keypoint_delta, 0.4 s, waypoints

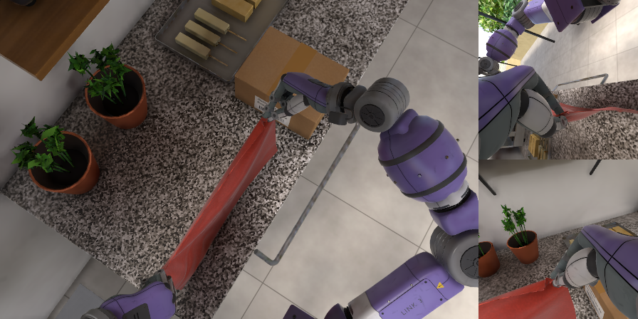R 55 769 318, -61 75 -26, -41 -2 91, 0, tips 9 43 125, 17 49 125, 6 45 63, -10 43 56. L -145 770 7, -8 86 51, -99 1 -16, 0, tips 16 -40 122, 17 -55 124, 7 -45 63, -10 -43 56. Camera 1023, 0 96 28, 100 0 0

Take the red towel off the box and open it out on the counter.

R435562510509521548527525551t508516494i503485493m500500500r500499501 L438577532510495508511495505t500494498i501506498m500500500r500500500
